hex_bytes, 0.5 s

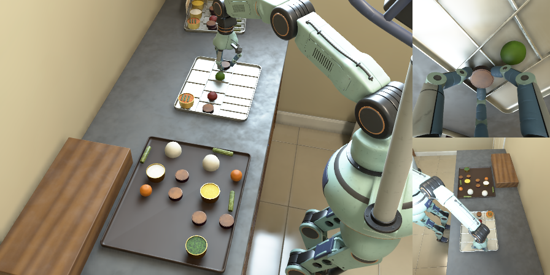R 65 1045 1381, 1 100 -1, -100 1 -3, 37, tips 0 -26 146, 24 14 146, -23 14 146. Base. Camera 1067, -1 73 68, 100 1 0

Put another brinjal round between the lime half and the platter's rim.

8487FB6E9800800800A9380077181489285681F76F85C820800800800
